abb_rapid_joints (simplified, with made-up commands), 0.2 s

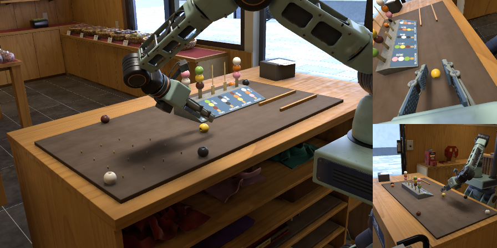R joints -50 50 -18 81 -28 83 135, 492 147 75, 3 -79 -62, -100 -4 0, 41. Torso joints 300. Base. Camera -357 881 468, 73 -58 -35, -63 -77 -5
MoveAbsJ [-50.5,50.0,-18.0,81.4,-28.2,82.8,134.6], v10, fine, tool0;
g_MoveTo 41.2;
Set_torso [300.2];
Set_base [0.0,0.0,0.0];

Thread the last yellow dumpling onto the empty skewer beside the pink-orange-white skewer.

MoveAbsJ [-51.2,51.3,-18.5,80.8,-28.9,83.8,135.3], v30, fine, tool0;
Set_base [0.0,0.2,0.0];
